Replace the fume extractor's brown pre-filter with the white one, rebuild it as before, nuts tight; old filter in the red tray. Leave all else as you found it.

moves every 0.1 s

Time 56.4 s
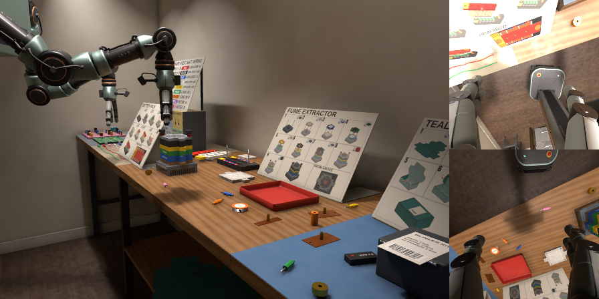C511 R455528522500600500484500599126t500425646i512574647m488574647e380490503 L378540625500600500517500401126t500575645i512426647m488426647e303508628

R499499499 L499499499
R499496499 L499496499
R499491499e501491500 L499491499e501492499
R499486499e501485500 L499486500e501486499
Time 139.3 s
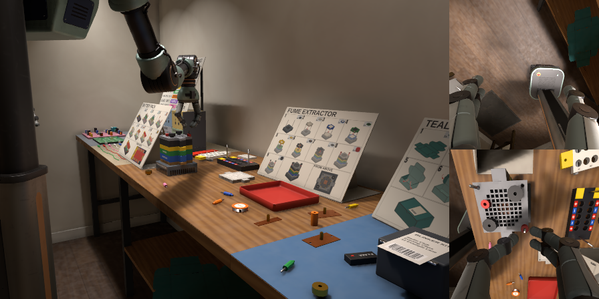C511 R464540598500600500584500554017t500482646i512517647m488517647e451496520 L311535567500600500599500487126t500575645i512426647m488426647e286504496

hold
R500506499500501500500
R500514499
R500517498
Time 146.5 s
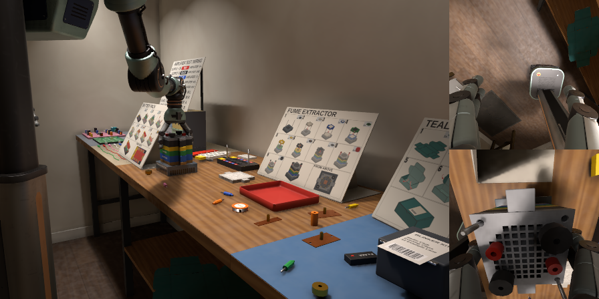C511 R450561602500600500585500553108t500437647i512563648m488563648e441495523 L311535567500600500599500487126t500575645i512426647m488426647e286504496

Rt500502500i500498500m500498500
Rt500507500i500495500m500494500
Rt500512500i500491500m500490500
R500497499t500520500i500484501m500484501
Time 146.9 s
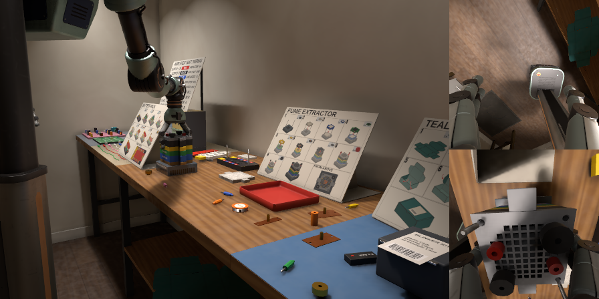C511 R450561602500600500585500553094t500445647i512556648m488556648e441496523 L311535567500600500599500487126t500575645i512426647m488426647e286504496

R500489499m500485501
R500478500t500520499i500483500m500483500
R500468500m500482500
R500463499
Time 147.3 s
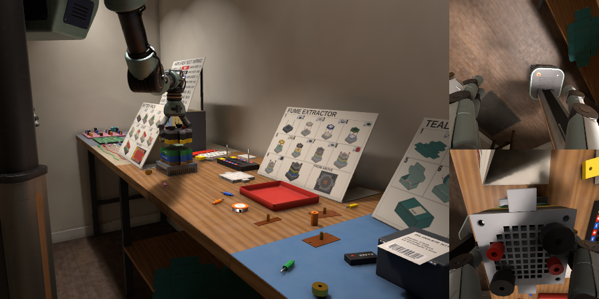C511 R450552602500600500585500553093t500445647i512555648m488555648e441496522 L311535567500600500599500487126t500575645i512426647m488426647e286504496

R500461499t500521499m500484500
R500462499
R501465498
R502473495
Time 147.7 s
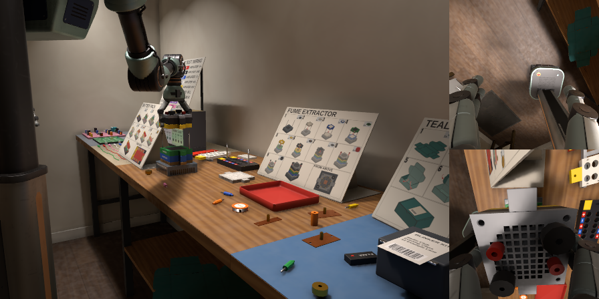C511 R450538601500600500585500553092t500446646i512556648m488556647e440495523 L311535567500600500599500487126t500575645i512426647m488426647e286504496

R507485487
R512496477
R519504465
R523506457
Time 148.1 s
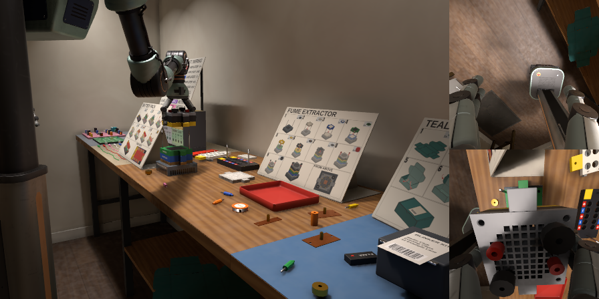C511 R456537591500600500585500553092t500446646i512556648m488556647e444499517 L311535567500600500599500487126t500575645i512426647m488426647e286504496

R526508451500501500500
R528509449
R527508450
R527509450
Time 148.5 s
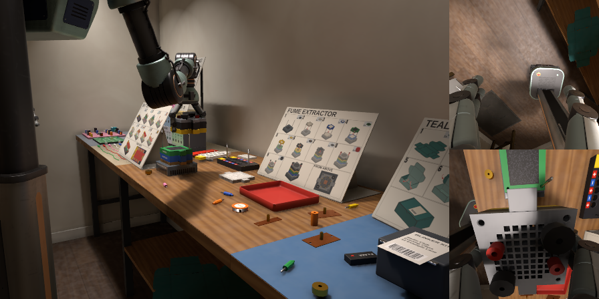C511 R466541573500600501585500552092t500446646i512556648m488556647e457505497 L311535567500600500599500487126t500575645i512426647m488426647e286504496

R527513451
R524518455
R518531465
R511543478
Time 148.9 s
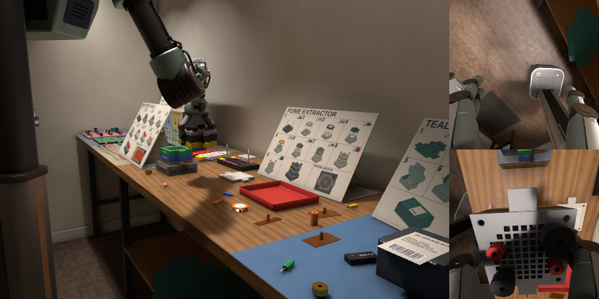C511 R477552554500600500585500552092t500446646i512556648m488556647e472502476 L311535567500600500599500487126t500575645i512426647m488426647e286504497

R505552489
R501554497
R499550500
R499544500
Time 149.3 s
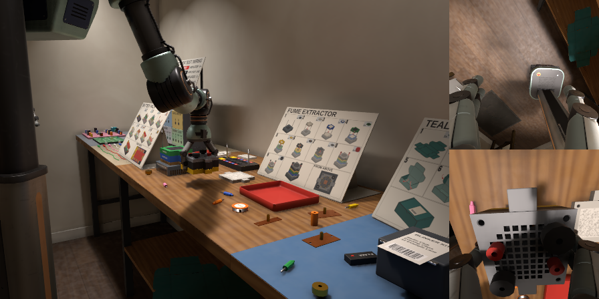C511 R478575553500600500585500552092t500446646i512556648m488556647e466505475 L311535567500600500599500487126t500575645i512426647m488426647e286504497

R499535498
R500526498
R500516499
R500509500
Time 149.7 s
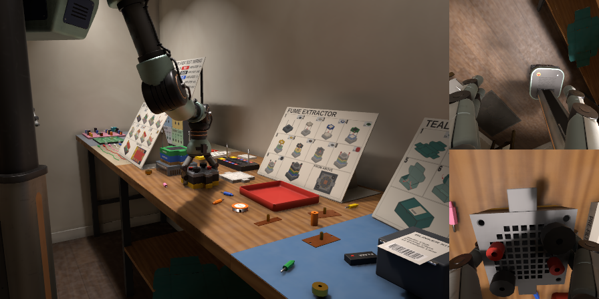C511 R478586553500600500585500552092t500446646i512556648m488556647e462507477 L311535567500600500599500487126t500575645i512426647m488426647e286504497

R499504500
R499500499
hold
hold
R500500499t500515500i500488501m500487501
